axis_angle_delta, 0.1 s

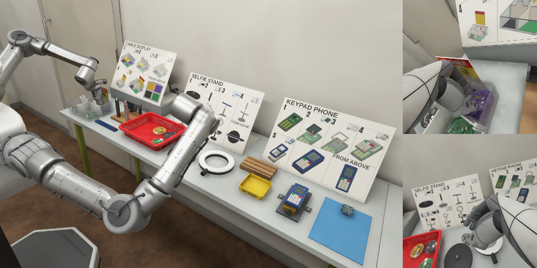R 533 -533 239, 31 64 -71, 90 -44 0, 16, tips 16 35 134, 26 67 135, 7 67 135, -11 43 71. L 615 182 49, 10 -9 -99, -64 -77 0, 10, tips 15 -32 134, 17 -70 135, 7 -46 79, -11 -44 70. Base. Camera -169 -1055 705, 70 48 -52, 59 -80 5

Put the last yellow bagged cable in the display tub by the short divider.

right position: 0.0 0.0 0.0; gripper: 1.6; thumb: 0.0 0.0 0.0; index: 0.0 -0.1 0.0; ring: 0.0 0.0 0.0
left position: 0.0 0.0 0.0; gripper: 1.1; thumb: 0.0 0.1 0.0; index: 0.0 0.0 0.0; middle: -0.1 0.0 0.1; ring: 0.0 0.0 0.0
base: 0.0 0.0 0.0
